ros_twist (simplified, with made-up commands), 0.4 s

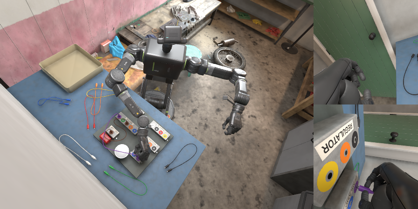R 759 -47 73, 69 -43 -58, 57 82 7, 0, tips 18 35 106, 18 57 108, 6 45 64, -10 43 57, -21 41 52. L 537 435 190, 36 -21 -91, -93 0 -37, 11, tips 17 -29 106, 18 -65 108, 6 -43 74, -10 -40 66, -22 -39 60. Base. Camera 1012 -33 1103, -53 4 -85, -14 98 13

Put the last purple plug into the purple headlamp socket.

right_twist: {linear: {x: -0.003, y: 0.003, z: -0.028}, angular: {x: 0.00, y: 0.00, z: 0.00}}
right_gripper: {position: 0.000}
right_thumb: {thumb_x: 0.001, thumb_y: 0.003, thumb_z: -0.003}
right_index: {index_x: 0.000, index_y: -0.002, index_z: -0.003}
right_middle: {middle_x: 0.000, middle_y: 0.000, middle_z: -0.003}
right_ring: {ring_x: 0.000, ring_y: 0.000, ring_z: -0.003}
right_little: {little_x: 0.000, little_y: 0.000, little_z: 0.000}
left_twist: {linear: {x: 0.000, y: 0.000, z: 0.000}, angular: {x: 0.00, y: 0.00, z: 0.00}}
left_gripper: {position: 0.011}
left_thumb: {thumb_x: 0.000, thumb_y: 0.000, thumb_z: 0.000}
left_index: {index_x: 0.000, index_y: 0.000, index_z: 0.000}
left_middle: {middle_x: 0.000, middle_y: 0.000, middle_z: 0.000}
left_ring: {ring_x: 0.000, ring_y: 0.000, ring_z: 0.000}
left_little: {little_x: 0.000, little_y: 0.000, little_z: 0.000}
cmd_vel: {linear: {x: 0.000, y: 0.000}, angular: {z: 0.000}}
